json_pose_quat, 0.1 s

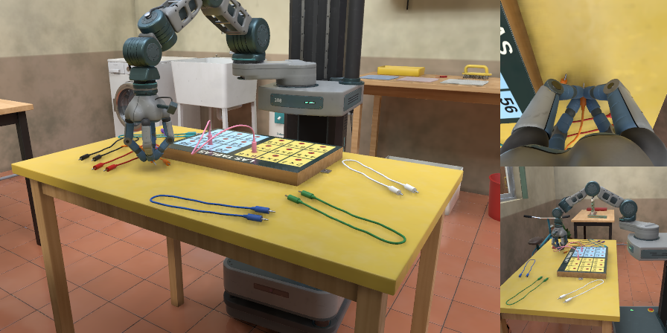R 634 -175 34, 0 0 -100, 56 -83 0, 9, tips 0 -12 153, 11 0 153, 0 17 156, -19 0 156. Base. Camera 1471 548 349, -85 -44 -31, -46 89 -1
{"arm": {"position": [0.634, -0.175, 0.034], "rotation": [0.002, -0.957, -0.291, -0.002], "gripper": 0.009, "thumb": [0.000, -0.012, 0.153], "index": [0.011, 0.000, 0.153], "middle": [0.000, 0.017, 0.156], "ring": [-0.019, 0.000, 0.156]}, "base": [0.000, 0.000, 0.000]}

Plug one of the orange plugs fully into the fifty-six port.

{"arm": {"position": [0.634, -0.175, 0.043], "rotation": [0.002, -0.957, -0.291, -0.001], "gripper": 0.000, "thumb": [0.000, -0.010, 0.152], "index": [0.007, 0.000, 0.150], "middle": [-0.001, 0.001, 0.147], "ring": [-0.002, 0.000, 0.147]}, "base": [0.000, 0.000, 0.001]}
